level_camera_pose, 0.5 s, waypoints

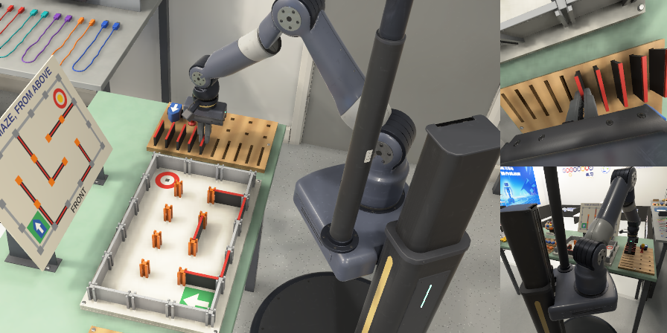R -52 1140 1325, 0 100 0, -98 0 21, 5. Base. Camera 1168, 5 68 73, 100 -7 0
R487785581500600500402500521005 B500500500

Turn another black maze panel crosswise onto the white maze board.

R486768572500600500408500540000
